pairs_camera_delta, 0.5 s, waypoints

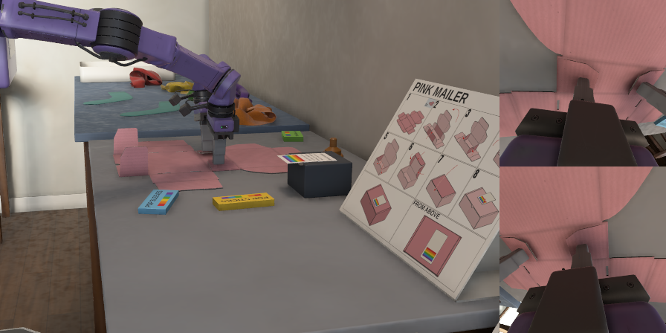R -80 -19 1643, -6 90 43, 25 43 -87, 0. L -118 -54 1781, 5 100 5, 26 3 -97, 0. Base. Camera 401, 1 -97 -24

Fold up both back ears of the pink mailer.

R: position x=-24 y=-63 z=-3 rotation rx=-1.5 ry=+0.1 rz=-2.6 | L: position x=+0 y=-65 z=-13 rotation rx=+2.6 ry=+7.0 rz=+1.4 | base forward=+0 left=+0 turn_left=+0.0
